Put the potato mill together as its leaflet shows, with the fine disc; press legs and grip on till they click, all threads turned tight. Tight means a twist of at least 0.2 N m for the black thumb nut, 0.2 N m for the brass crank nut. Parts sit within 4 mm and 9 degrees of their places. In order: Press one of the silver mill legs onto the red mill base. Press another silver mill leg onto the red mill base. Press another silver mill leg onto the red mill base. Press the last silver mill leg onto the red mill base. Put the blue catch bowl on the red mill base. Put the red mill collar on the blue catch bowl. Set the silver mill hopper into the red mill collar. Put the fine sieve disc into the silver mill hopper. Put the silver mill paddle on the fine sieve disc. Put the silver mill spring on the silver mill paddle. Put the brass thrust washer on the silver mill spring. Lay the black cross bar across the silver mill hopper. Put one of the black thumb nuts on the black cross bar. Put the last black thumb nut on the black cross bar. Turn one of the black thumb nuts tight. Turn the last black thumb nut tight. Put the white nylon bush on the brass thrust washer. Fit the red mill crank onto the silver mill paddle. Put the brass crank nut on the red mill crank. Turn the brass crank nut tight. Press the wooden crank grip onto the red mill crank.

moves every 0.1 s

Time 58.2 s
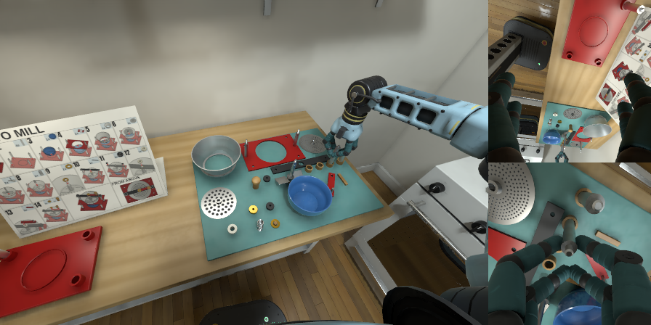C548 R579616364500600500570500429010t519487630i519513631m481505628r481495628e606548294 L376561257521597512448500586112t519566631i519434631m481434631r481566631e384548188

R500494499t500528483i500458467r500533473
R500481499500499500500
R500465499
R495446497500498500500
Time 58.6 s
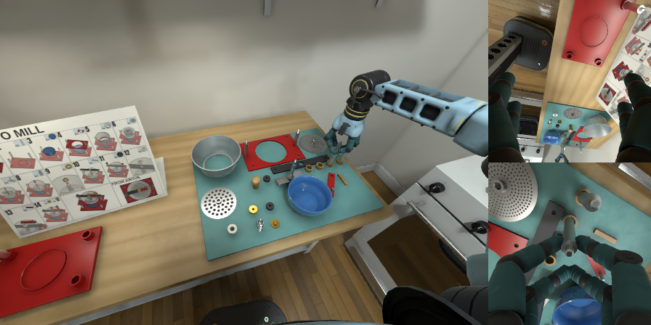C548 R579611364500600500571500430009t519488629i519512631m481505628r481495627e606547293 L376561257521597512448500586112t519566631i519434631m481434631r481566631e383548188

R488433494500497500500
R474430489500494500500e495476501
R459437484500490500500e491476504
R443454478499486499500
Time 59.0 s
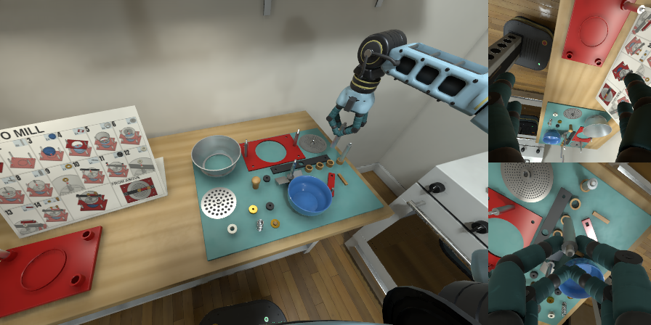C548 R573591362500600501574501433009t519488629i519512631m481505628r481495627e606539293 L376561257521597512448500586112t519566631i519434631m481434631r481566631e383548188

R432472474499484499500
R426489471498482499500
R423501471499481500500
R422507470499481500500
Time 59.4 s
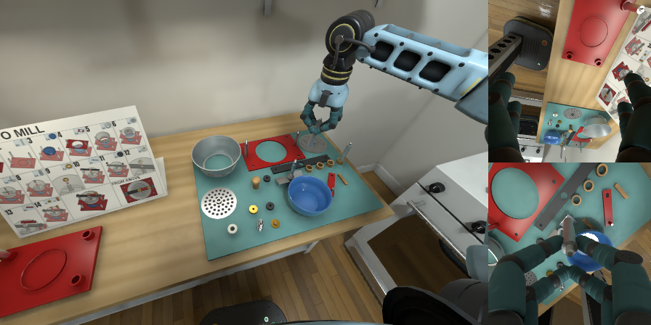C548 R547582353501600500587499451009t519488629i519512631m481505628r481495627e599536298 L376561257521597512448500586112t519566631i519434631m481434631r481566631e384548188

R422510470499481500500e464494522
R423510470499481500500e459493522
R423510470499481500500
R423510470500481500500
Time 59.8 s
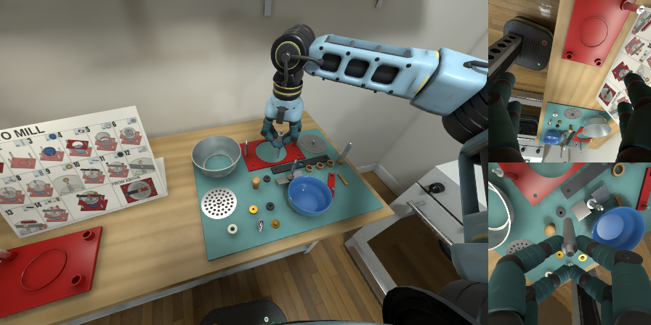C548 R521585343503600500596497471009t519488629i519512631m481505628r481495627e586534305 L377561257521597512448500586112t519566631i519434631m481434631r481566631e384548188

R422510470500482500500
R422511470500482501500
R423511469499481501500
R423510470500481501500
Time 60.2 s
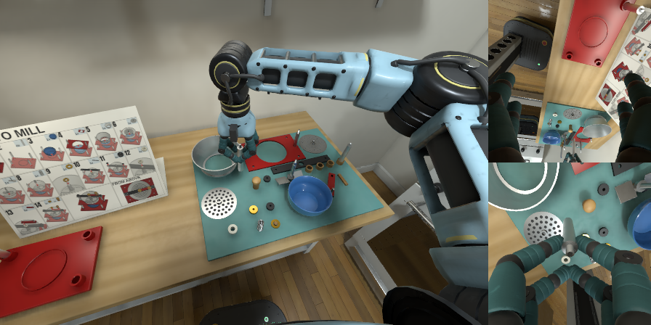C548 R494589333504600500600496493009t519488629i519512631m481505628r481495627e566534310 L377561257521597512448500586112t519566631i519434631m481434631r481566631e384548188

R424512470500481500500
R430520472501483500500
R440529475500485501500
R461534483
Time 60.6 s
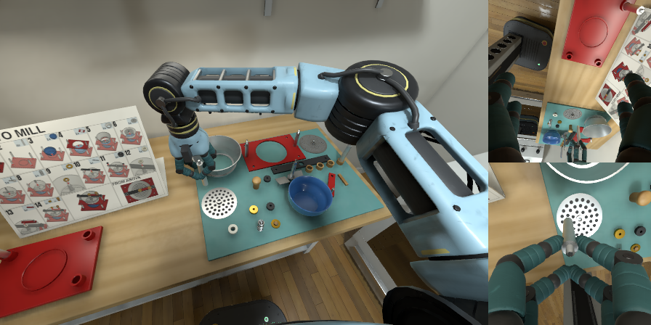C548 R472594324505600500599495512009t519488629i519512631m481505628r481495627e543538310 L377561257521597512448500586112t519566631i519434631m481434631r481566631e384548188

R481532491501495501500
R495522497
Rt499527484
hold
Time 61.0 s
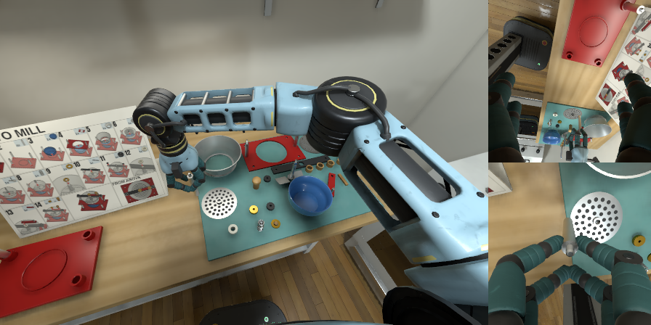C548 R465604321504600501598495518009t519488629i519512631m481505628r481495627e538542309 L377561257521597512449500586112t519566631i519434631m481434631r481566631e384548188

R501500498500500501500
hold
hold
hold
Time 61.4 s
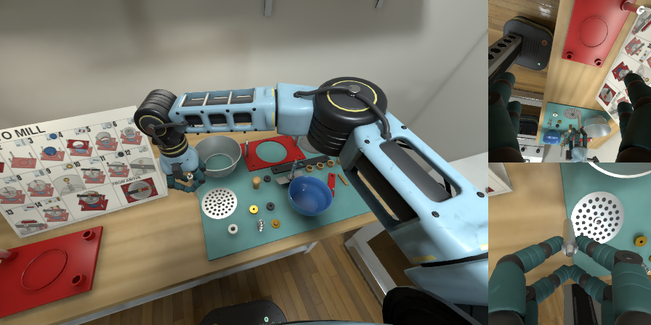C548 R465604321504600501598496518009t518488629i519512631m481505628r481495627e538542309 L377561257521597512448500586112t519566631i519434631m481434631r481566631e384548188

B500506504
B500516510
B499527518
B499537525
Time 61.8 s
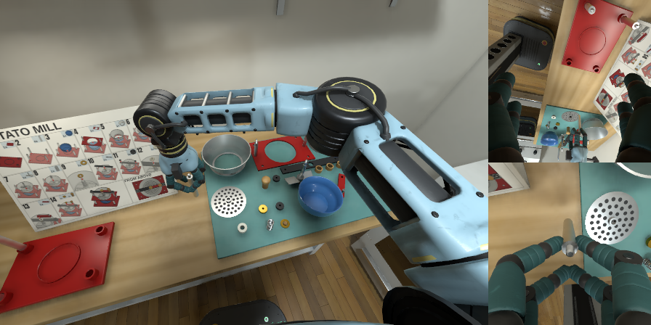C549 R464604321503600501598497518009t518488629i519512631m481505628r481495627e539542308 L376560257520597512448500586112t519566631i519434631m481434631r481566631e384548189

B498545530
B498551533
B498554536
B498555537
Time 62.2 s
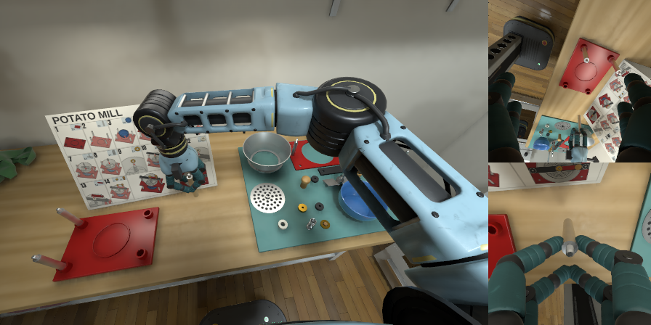C548 R464604321504600501598496518009t518488629i519512631m481505628r481495627e542542309 L377561257521597512448500586112t519566631i519434631m481434631r481566631e387548190

R502499500 B498553536
Rt500527485i500458466 B498549533
B498543529
B499534523
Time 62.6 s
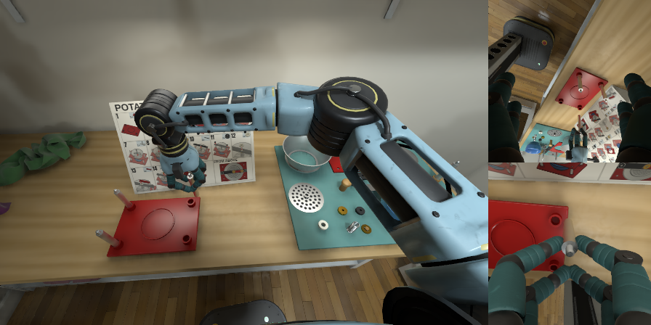C548 R465604322504600501598496518009t518488629i519512631m481505628r481495627e542542309 L377561257521597512448500586112t519566631i519434631m481434631r481566631e387548189

B499524516
B500512508
hold
hold
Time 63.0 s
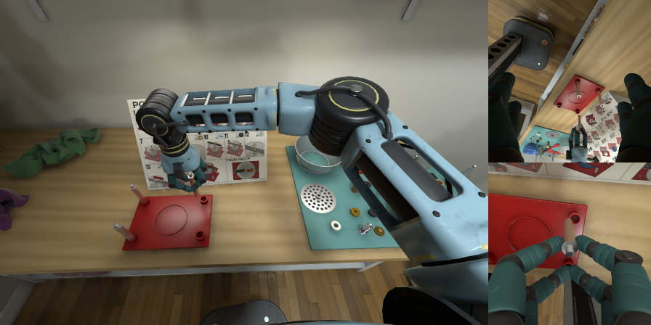C548 R465604322504600501598496518009t518488629i519512631m481505628r481495627e540542310 L378561257521597512448500586112t519566631i519434631m481434631r481566631e385548188

hold
hold
hold
hold
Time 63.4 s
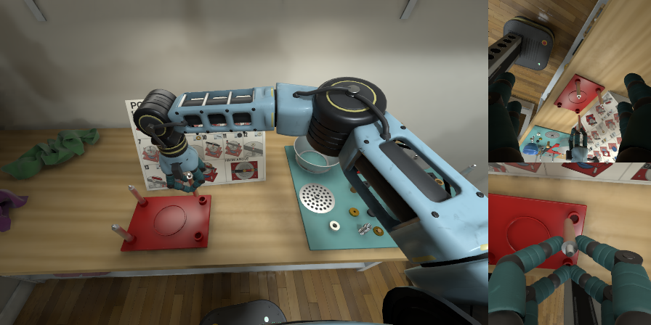C548 R464604321504600501598496518009t518488629i519512631m481505628r481495627e538542309 L377561257521597512448500586112t519566631i519434631m481434631r481566631e385548188

hold
hold
hold
hold
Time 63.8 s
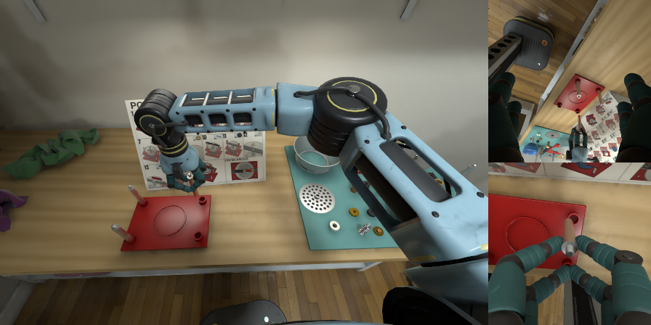C548 R464604322503600501598496518009t518488629i519512631m481505628r481495627e538542309 L377561257521597512449500586112t519566631i519434631m481434631r481566631e384548188

hold
R505503499
R509507499
R511510499
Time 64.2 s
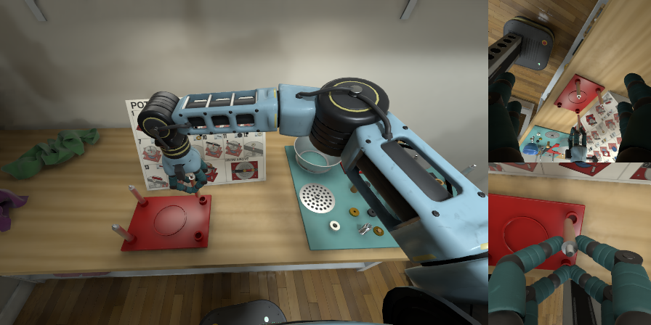C548 R466606321504600501598496518009t518488629i519512631m481505628r481495627e539542309 L377561257521597512448500586112t519566631i519434631m481434631r481566631e384548188

R509511500
R506509500
R503507500
R502506499
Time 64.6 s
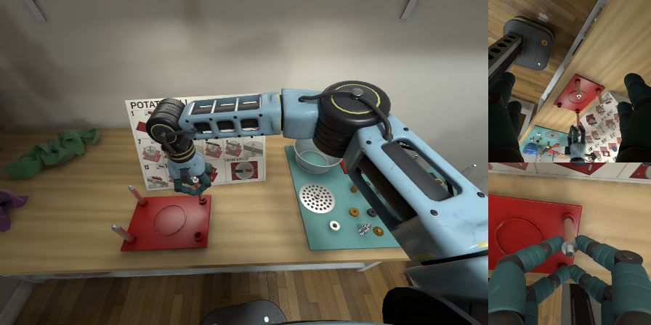C548 R467609322504600501598496518009t518488629i519512631m481505628r481495627e541544310 L377561257521597512448500586112t519566631i519434631m481434631r481566631e384548188

R501505499
R501505499
R501505499
R501505499t500526485i499457465
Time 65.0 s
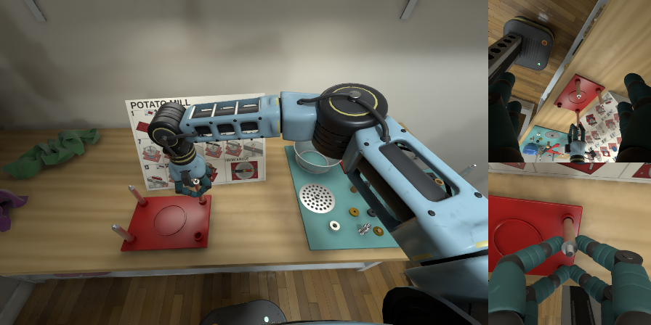C548 R467611322504600501598496518009t518488629i519512631m481505628r481495627e541545310 L377561257521597512448500586112t519566631i519434631m481434631r481566631e384548188

R501505499
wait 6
R502499499
hold
hold
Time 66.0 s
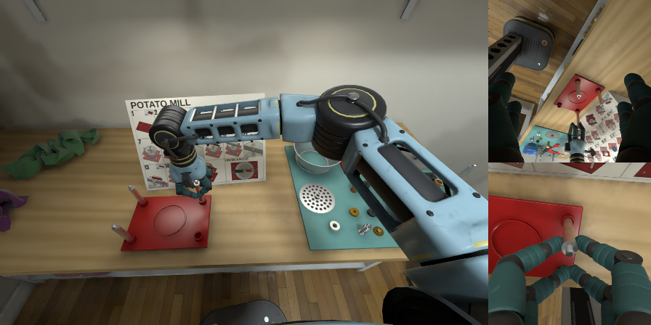C548 R468612322504600501598496518009t518488629i519512631m481505628r481495627e541545310 L377561257521597512448500586112t519566631i519434631m481434631r481566631e384548188

hold
R502503500
R502508500
R501511499i499457465
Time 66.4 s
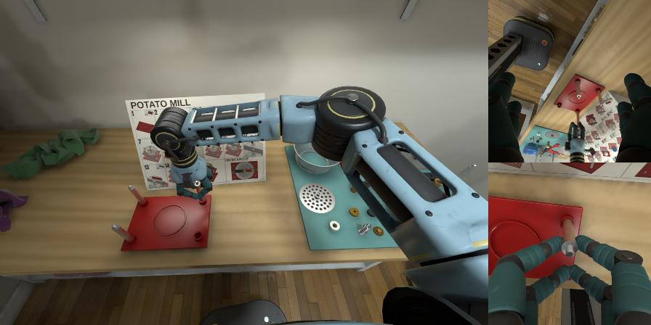C548 R468614322504600501598496518009t518488629i519512631m481505628r481495627e541546310 L377561257521597512448500586112t519566631i519434631m481434631r481566631e384548188

R501512499i499457465
R501511499i499457465
R501510499i499457465
R502510499i499458465
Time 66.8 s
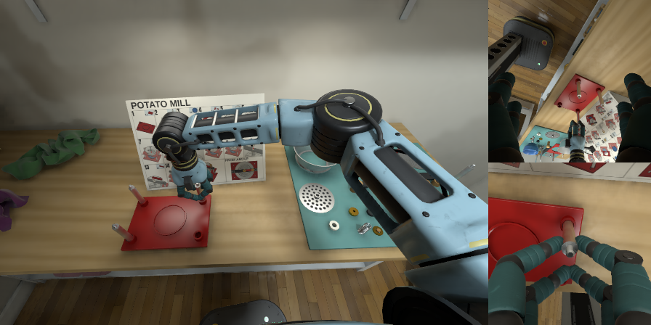C548 R467616322503600502598497518009t518488629i519512630m481505628r481495627e540547311 L377561257521597513448500586112t519566631i519434631m481434631r481566631e384548189

Rt500526486i499457465
R501505499499500500500t500527484i500458468
R501501499
R501498499
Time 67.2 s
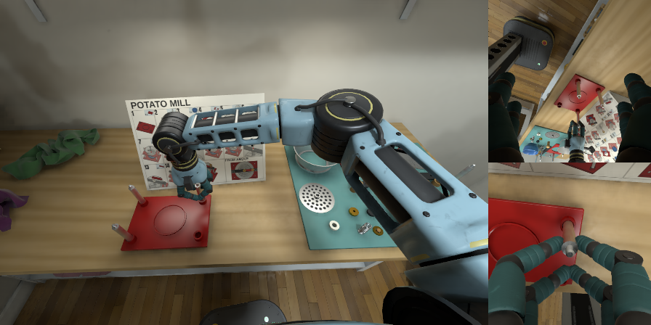C548 R467615322503600502598497518009t518488629i519512630m481505628r481495627e541547311 L377561257521597512448500586112t519566631i519434631m481434631r481566631e384548188

R501495499
R501495499
hold
hold
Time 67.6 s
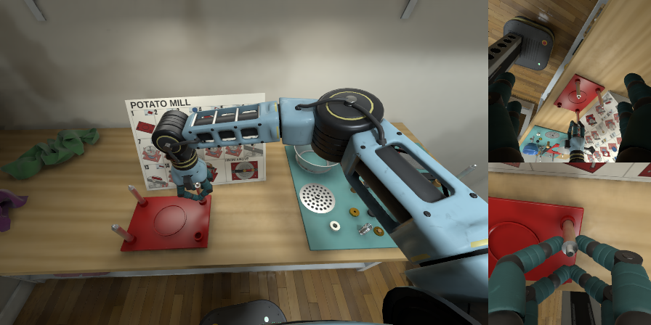C548 R468615321503600501598496518009t518488629i519513631m481505628r481495627e541547310 L377561257521597512448500586112t519566631i519434631m481434631r481566631e384548188

R502495499t500515493i500475487m500481488r500519489
Rt500501500i500500499m500499500r500499500
R501494499t500498500i500502500m500502500r500498500
R501492499t500496500i500504500m500504500r500496500
R502482499t500493500i500507500m500511501r500491501
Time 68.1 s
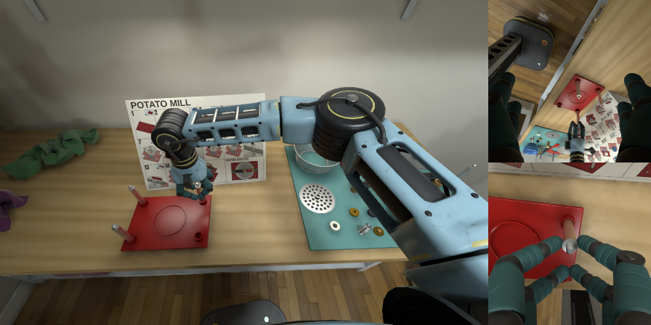C548 R468614322503600501598497518015t518485630i519516631m481507628r481492628e541546310 L377561257521597512448500586112t519566631i519434631m481434631r481566631e384548188

R503469500t500491501i500507500m500512502r500489502
R509453502500502500500t500496501i500505500m500511502r500489502
R518447506500505500500m500508502
R538458514500511500500t500500501r500495502
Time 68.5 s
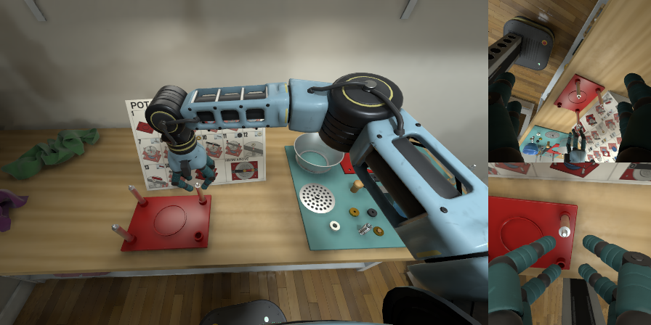C548 R469603322503600501599497517028t518478631i519522631m481518630r481482630e544540310 L377561257521597512448500586112t519566631i519434631m481434631r481566631e384548188

R557476522500517500500r500497501
R570493528499521500500
R575502530499522500500
R576506530499522500500
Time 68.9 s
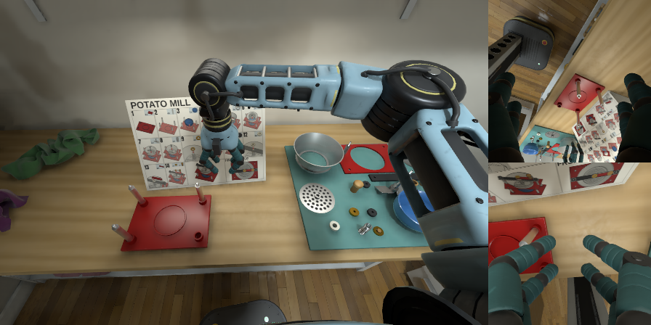C548 R490594332502600501600498494028t518478631i519522631m481521631r481478631e563537311 L377561257521597512449500586112t519566631i519434631m481434631r481566631e384548188

R575506529500522500500
R575506529500522500500e554502486
R575507529500523500500
R576507530499523500500
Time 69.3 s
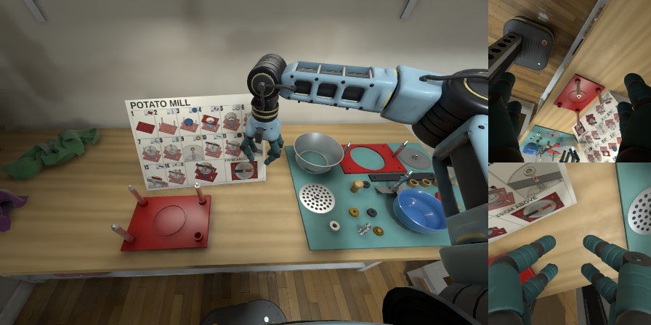C548 R515596342501600500595499468028t518478631i519522631m481521631r481478631e583538307 L377561257521597512448500586112t519566631i519434631m481434631r481566631e384548188

R576507530500523500500
R576507530500522499500
R576507530500522499500
R575506530500522499500
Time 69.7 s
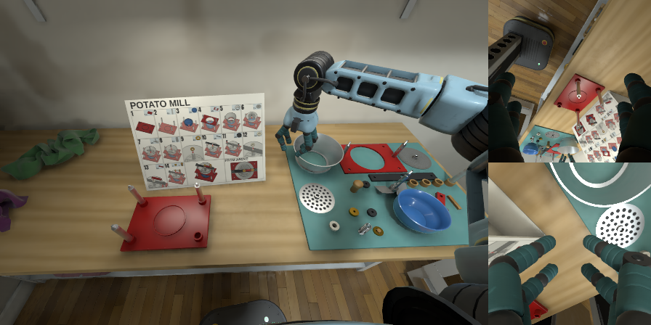C548 R541599353500600499583499444028t518478631i519522631m481521631r481478631e596541301 L376561257521597512448500586112t519566631i519434631m481434631r481566631e384548188

R575506529500522500500
R575506529501522500500
R573507528501522500500e510502492
R562506524501519499500
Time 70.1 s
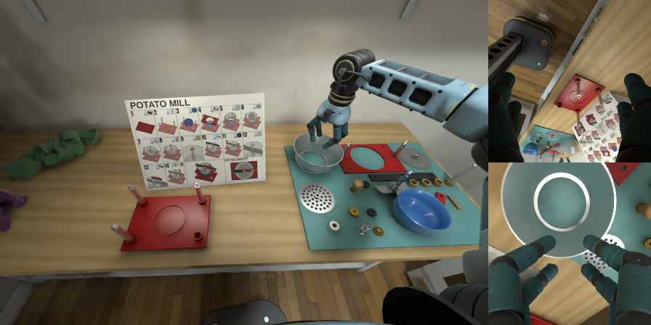C548 R566601364499600499565500424028t518478631i519522631m481521631r481478631e602544297 L376561257521597512448500586112t519566631i519434631m481434631r481566631e384548188

R548504518501514499500
R528502510501508499500
R513501505
hold
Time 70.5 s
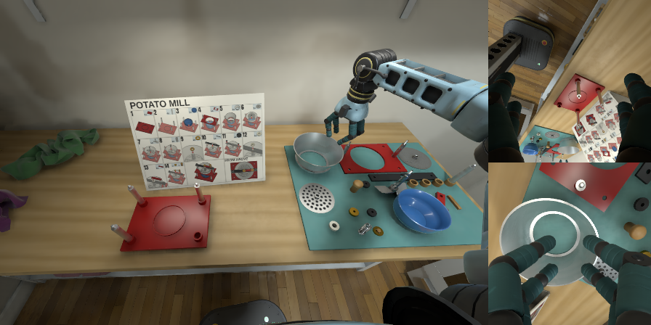C548 R578602369499600500555500416028t518478631i519522631m481521631r481478631e603544296 L376561257521597512448500586112t519566631i519434631m481434631r481566631e384548188

hold
hold
hold
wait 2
R499499499
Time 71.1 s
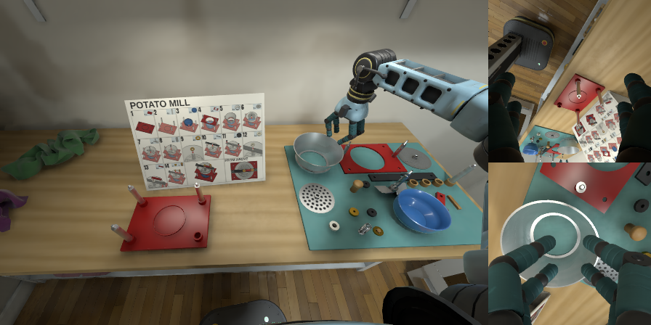C548 R578602369500600500555500416028t518478631i519522631m481521631r481478631e603544296 L376561257521597512448500586112t519566631i519434631m481434631r481566631e384548188

hold
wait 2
R501500499
hold
B500497498
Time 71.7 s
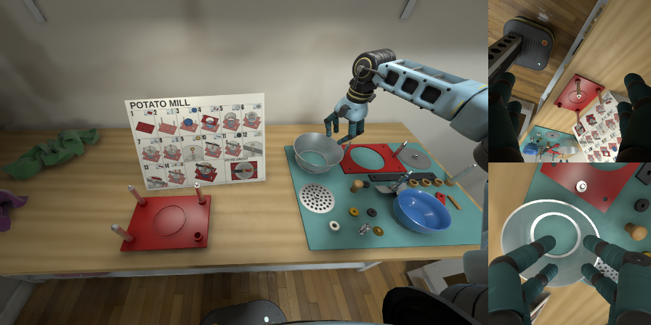C548 R578602369500600500555500416028t518478631i519522631m481521631r481478631e602544297 L376561257521597512448500586112t519566631i519434631m481434631r481566631e384548188

B500488492
B499475484
B499463476
B498452469
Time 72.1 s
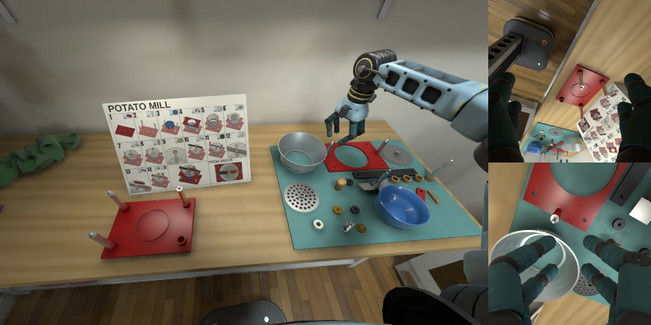C548 R579602369500600500555500416028t518478631i519522631m481521631r481478631e601544297 L378561257521597512449500586112t519566631i519434631m481434631r481566631e383548186

B497444463
B497439460
B497437459
B497438459
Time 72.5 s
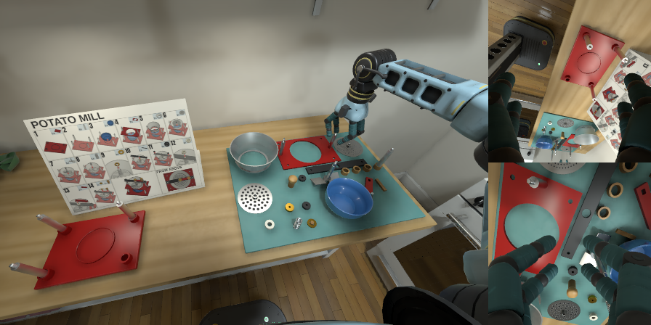C548 R578602369500600500555500416028t518478631i519522631m481521631r481478631e602544296 L377561257521597512449500586112t519566631i519434631m481434631r481566631e384548187

B497442461
B498449466
B498458473
B499469480
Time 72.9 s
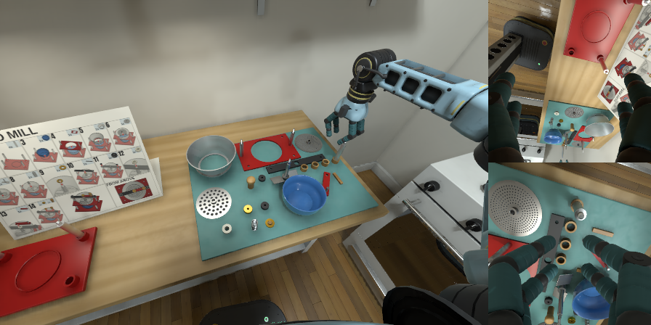C549 R578603369499600500555500416028t518478631i519522631m481521631r481478631e599544296 L376560257520597512448500586112t519566631i519434631m481434631r481566631e381548186

B500482488
hold
hold
hold
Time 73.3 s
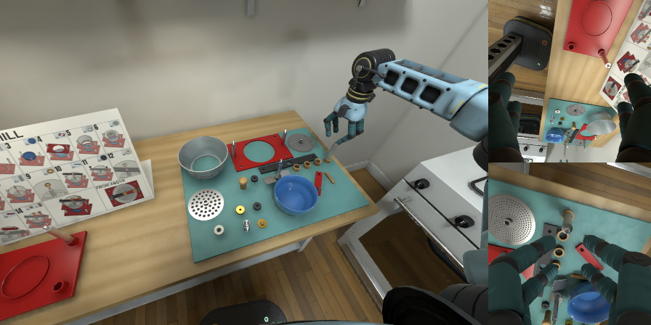C548 R578602369500600500555500417028t518478631i519522631m481521631r481478631e602544296 L376561257521597512448500586112t519566631i519434631m481434631r481566631e383548187

hold
hold
hold
R501500499
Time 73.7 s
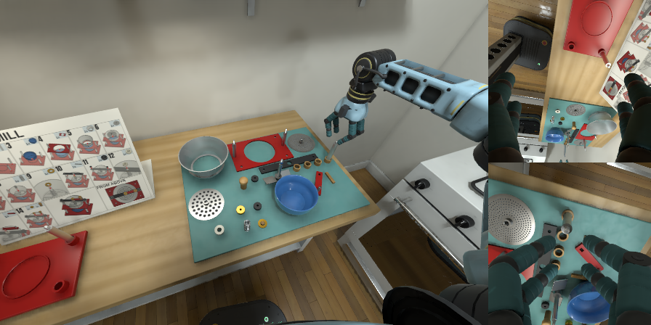C548 R578602369500600500555500416028t518478631i519522631m481521631r481478631e602544296 L376561257521597512448500586112t519566631i519434631m481434631r481566631e383548188

hold
hold
hold
hold
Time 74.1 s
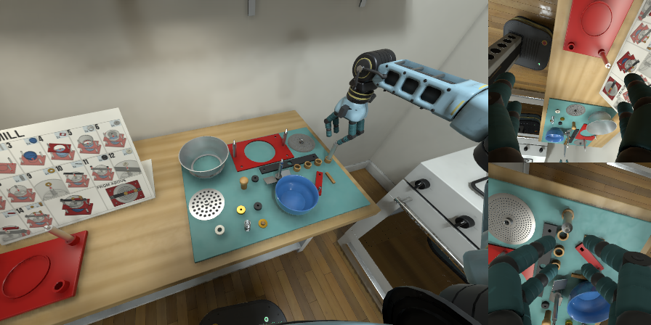C548 R578602369500600500555500416028t518478631i519522631m481521631r481478631e603544296 L377561257521597512449500586112t519566631i519434631m481434631r481566631e384548188

R501510501
R500520503
R500529503
R500531501
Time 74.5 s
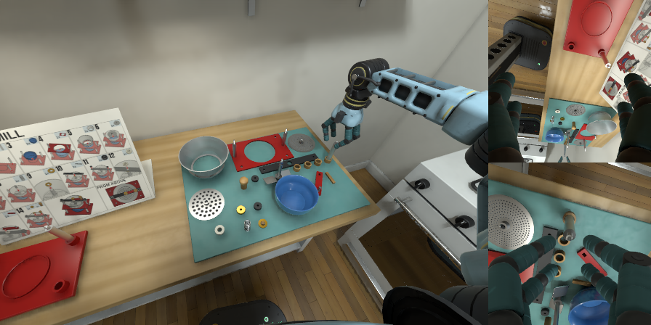C548 R578609370500600500555500416028t518478631i519522631m481521631r481478631e601546298 L376561257521597512448500586112t519566631i519434631m481434631r481566631e384548188

R500527500
R501521499
R501512499
hold
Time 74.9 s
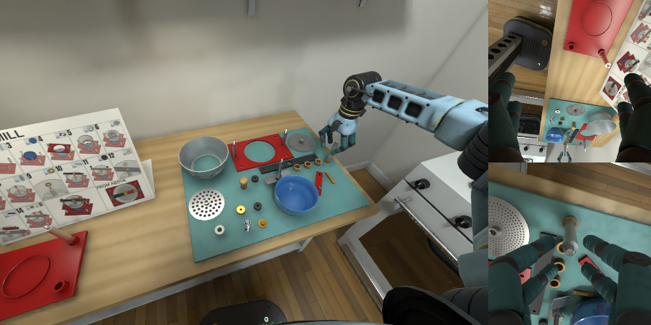C548 R578616370500600500555500416028t518478631i519522631m481521631r481478631e601549298 L376561257521597512448500586112t519566631i519434631m481434631r481566631e384548188

hold
hold
R500500498500498500500t500506500i500494500m500495500r500505500
R500499498500497500500
R500499498500497500500t500506500m500494500r500505500
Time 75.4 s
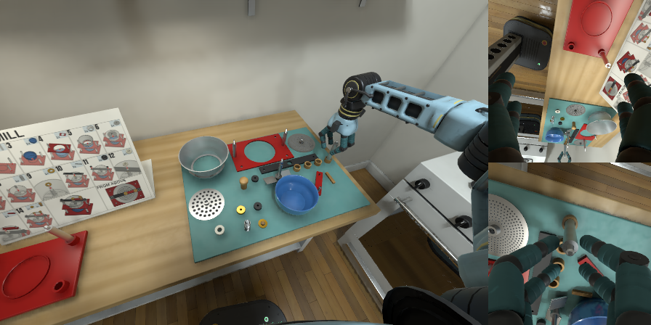C548 R578616370500600500557500418019t518483631i519518631m481518631r481482631e601549298 L376561257521597512448500586112t519566631i519434631m481434631r481566631e384548188

R500499499500497500500t500506500i500494500m500494500r500505500
R500500499500497500500t500506500i500494500m500495500r500505500
R501500499500496500500t500505500i500494500m500494500r500505500
R501500498500496500500t500501499i500500499m500496500r500505500
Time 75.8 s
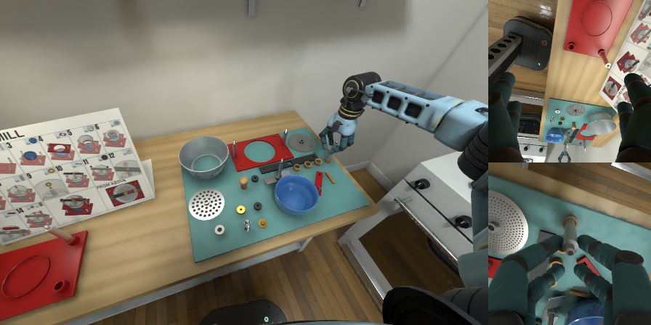C548 R578616370500600500560500420013t518487632i519515632m481512631r481487631e601549298 L376561257521597512448500586112t519566631i519434631m481434631r481566631e384548188

R501500498500497500500t500512495i500482492m500484493r500515494
R501500498500497500500t500522488i500468481m500473483r500527484
R501499499500497500500t500524487i500465478m500472480r500528481
R501498499t500522489i500466481m500477485r500523485
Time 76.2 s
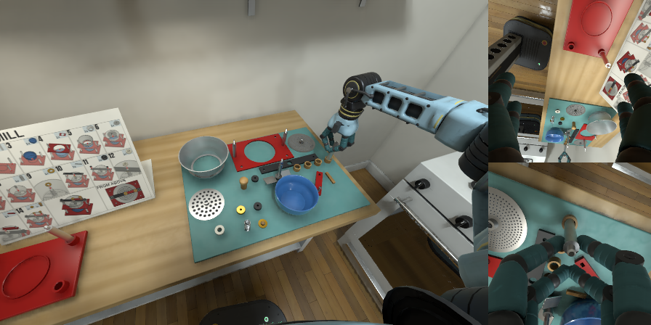C548 R578616370500600500563500422010t518489631i519514631m481504628r481494628e601549298 L376561257521597512448500586112t519566631i519434631m481434631r481566631e384548188

R500494499t500519491i500470483m500481488r500519488
R500482499t500513495i500478490m500489494r500511494
R499467497501499500500t500510496i500482492m500493496r500507496
R490451491500496500500
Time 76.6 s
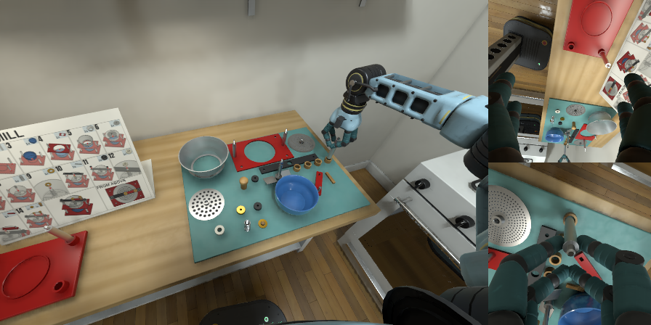C548 R578609369500600500564500423011t518488631i519514631m481505628r481493628e602547297 L376561257521597512448500586112t519566631i519434631m481434631r481566631e384548187

R479444482500491500500t500512495i500480491m500491495r500509495
R462455469499485500500t500514493i500477489m500487493r500513493
R449473458499480500500t500517492i500473487m500484491r500516491e507489492
R441490451499476499500t500519491i500470484m500480489r500520489e504492495
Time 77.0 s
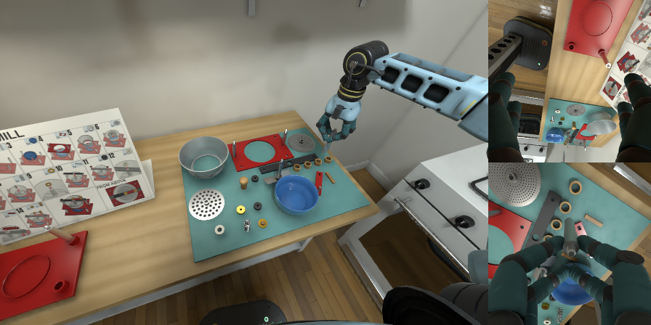C548 R564595359501600501577500436010t518488631i519514631m481505628r481494628e605542294 L376561257521597512449500586112t519566631i519434631m481434631r481566631e384548188

R437498449499475499500t500522489i500466480m500477485r500523485e499494500
R436502448498474500500t500524487i500463476m500474482r500526482e494497505
R436503448498474500500i500464477m500475482r500526483e488496510
R436504447498474500500t500523488i500464478m500476483r500525484
